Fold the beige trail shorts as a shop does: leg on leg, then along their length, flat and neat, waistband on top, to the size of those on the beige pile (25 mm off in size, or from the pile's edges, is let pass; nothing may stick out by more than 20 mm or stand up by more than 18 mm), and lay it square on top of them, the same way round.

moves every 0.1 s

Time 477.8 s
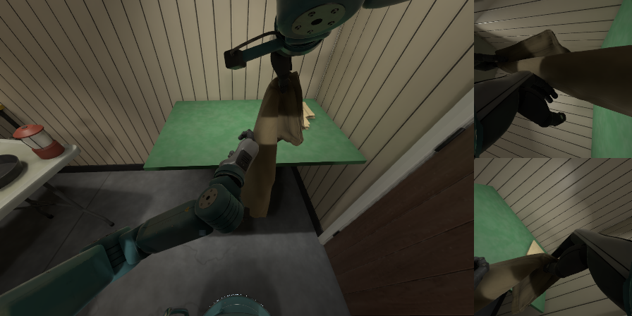C545 R525530340526591533500466594000t515537625i517552626m506545562e579481274 L500575338478546586435558451036t515478625i521428625m504428625e431598274 E500545

hold
L487504496496500496500t500504500i500496500m500496500
L474508492493500491500t500510500i500490500m500490500
L469508490492500489500t500515500i500485500m500485500
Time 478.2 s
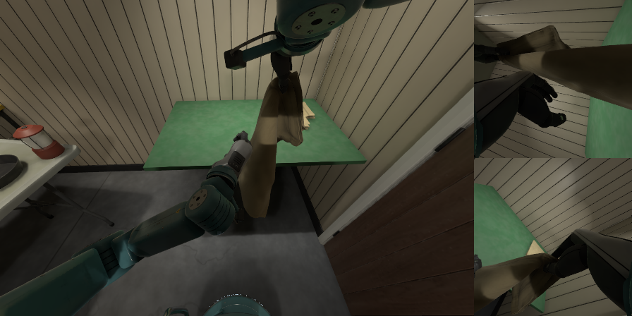C545 R525530340526591533500466594000t515537625i517552626m506545562e579481274 L495577337481552583438560448042t515482625i521424625m504425625e426599271 E500545

L472507490492500489500t500514500i500486500m500486500
L478507493492501489500
L483508495492501488500t501500500i500501500m500501500
L489509498491500486500t500503500i500498500m500498500e486501490
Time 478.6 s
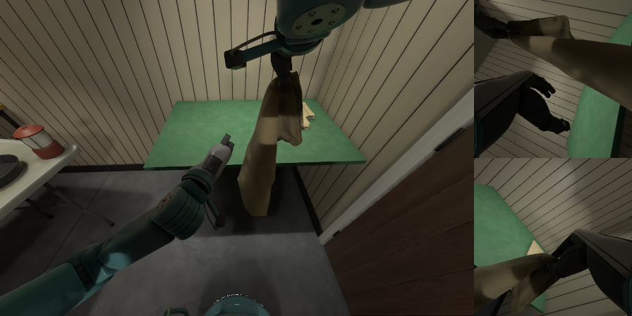C545 R525530340526591533500466594000t515537625i517552626m506545562e579481274 L486581333492564576448563442068t515494625i521412625m504412625e416601264 E500545

L494510500489500485500t500508500i500493500m500492500
L495511501489501484500t500514500i500486500m500485500
L495511501489501484500t500514499m500485500
L495511501489501484500
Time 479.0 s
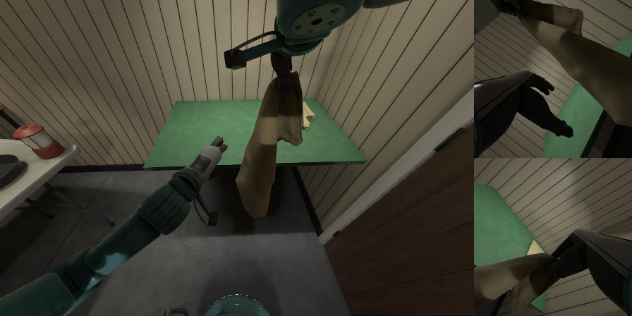C545 R525530340526591533500466594000t515537625i517552626m506545562e579481274 L484586333509576565462563432092t515506625i521400626m504400626e412602260 E500545

L496512501489500484500i500496499
L496513501489500484500
L496514502489501484500
L495515502489501484500
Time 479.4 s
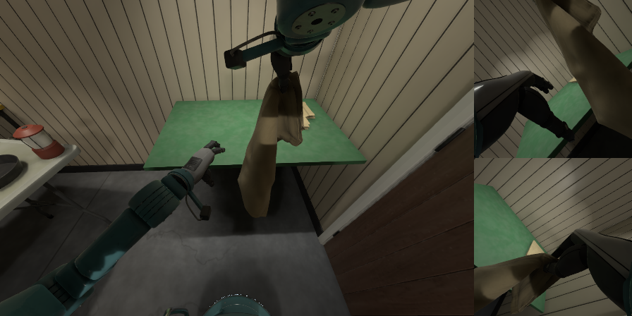C545 R525530340526591533500466594000t515537625i517552626m506545562e579481274 L483591333528581552476558422096t515510624i521396625m504396625e409602255 E500545

L496516502489501484500
L496516502489501484500
L496517502489501484500
L496518502489501484500
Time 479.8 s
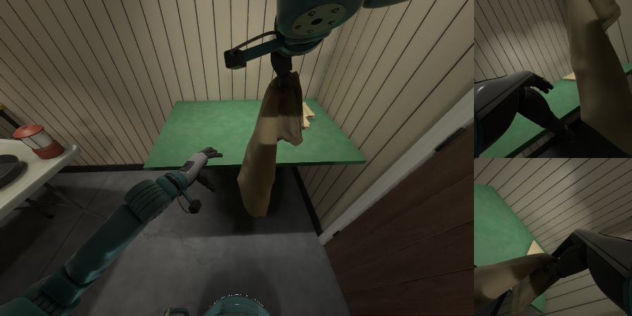C545 R525530340526591533500466594000t515537625i517552626m506545562e579481274 L482598333548579538488548413096t515510624i521396625m504395625e405603250 E500545

L497518502489500484500
L497519502489500484500
L497520502489501484500
L497521502489501484500
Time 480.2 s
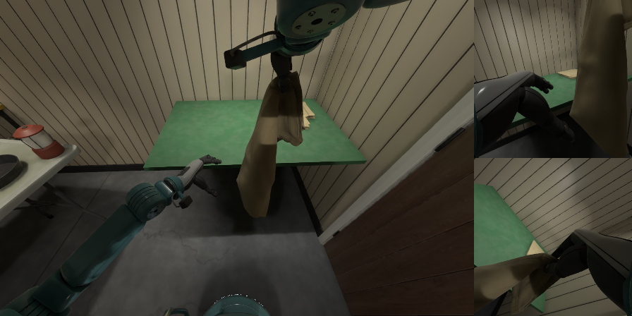C545 R525530340526591533500466594000t515537625i517552626m506545562e579481274 L481606334566571524497535406096t515510624i521396625m504395625e403602246 E500545

L497522503489501484500
L498523503489501484500
L498523503489501484500
L498524502489501484500
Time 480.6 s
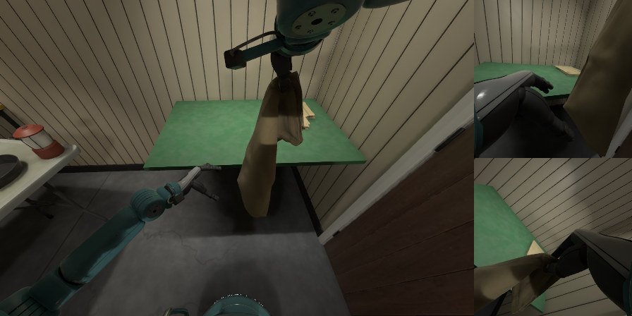C545 R525530340526591533500466594000t515537625i517552626m506545562e579481274 L481615335582556513502519402096t515510624i521396625m504395625e399600246 E500545

L499523503489501484500e486486514
L499519503491500488500e487484516
L499514502494500491500e489486516
L499513501495500493500e492489514
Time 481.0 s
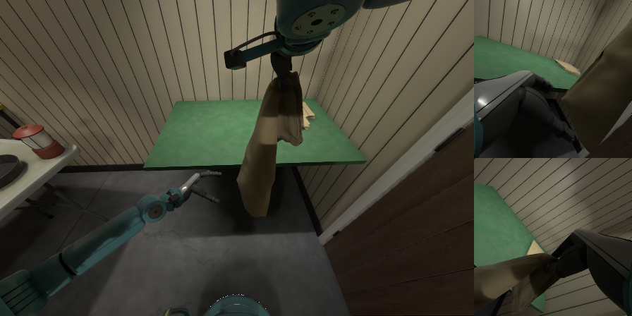C545 R525530340526591533500466594000t515537625i517552626m506545562e579481274 L481623335591541506504506400096t515510624i521396625m504395625e394594252 E500545

L498513502494500493500e500497507
L498509502496500494500e504502501
Le503503499
hold
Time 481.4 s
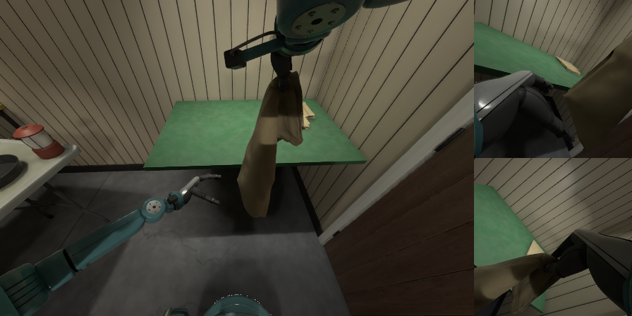C545 R525530340526591533500466594000t515537625i517552626m506545562e579481274 L480627336594534504504500400096t515510624i521396625m504395625e394594254 E500545

hold
hold
hold
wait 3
R500499500500496500500 L500499501500501500500
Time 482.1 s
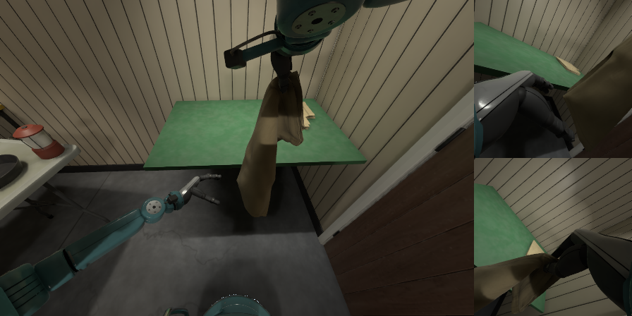C545 R525530340526591533500466594000t515537625i517552626m506545562e579481274 L481626336594534504504500400096t515510624i521396625m504395625e394594254 E500545

R500499500500491500500 L500499502500502500500
R501499499500489500500 L501499502500503499500
R501499499500489500500 L501499502
R500500499500489500500 L500499503500502500500
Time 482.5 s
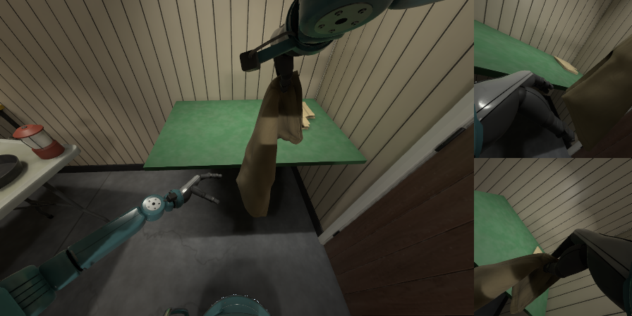C545 R525530340521591536486466593000t515537625i516552626m506545562e586483273 L481626337594533501501500400096t515510624i521396625m504395625e396596254 E500545

R500499500500490500500 L500499503500503500500
R501499500500490501500 L500499503
R501499499500489501500 L500499503500502499500
R501499499500489500500 L500498503500503499500
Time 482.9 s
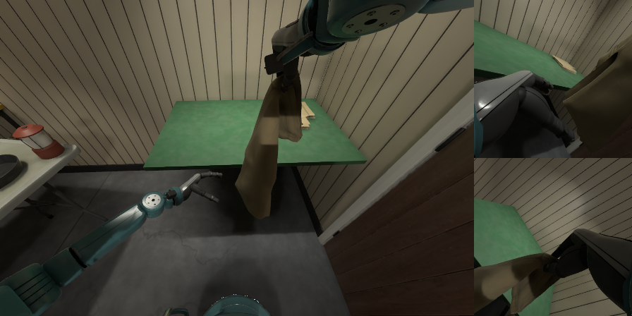C545 R525530340515591539472466590000t515537625i517552626m506545562e593486272 L481625338594533498497500400096t515510624i521396625m504395625e398596255 E500545

R500500500500489500500e513505496 L500499502
R500500500500489500500 L500498503500502500500
R501499499500489500500 L500499502500502500500
R501499499499490500500 L500499503500502499500
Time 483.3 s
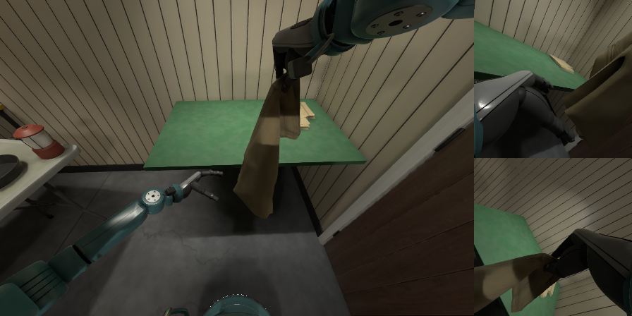C545 R525530340509591541458466584000t515537625i517552626m506545562e598489271 L481625339594532494494500400096t515510624i521396625m504395625e400597256 E500545

R501499500500490500500 L500499503500503499500
R500499500500489500500 L500499503
R500499500500489501500 L501499502500502500500
R501499500500489501500 L501499502500503500500
